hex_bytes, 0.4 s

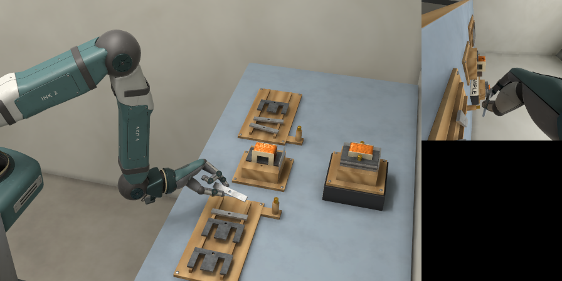R 26 1003 1229, 85 51 -16, 43 -46 78, 2, tips 17 35 124, 16 59 125, 6 45 63. Base. Camera 1082, 0 57 82, 100 0 0

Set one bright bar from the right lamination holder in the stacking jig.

800800800800800800FFF800800800800800800800800800D08800800
